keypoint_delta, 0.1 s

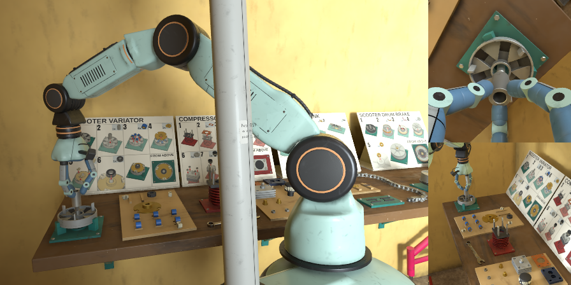R -373 296 781, 2 100 2, -90 3 -43, 18, tips 0 -16 146, 15 9 146, -16 9 146. Base. Camera 411, 0 20 98, 100 -1 0

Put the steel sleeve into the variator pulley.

R500502500487501493514500506t500510495i488494494m512491493
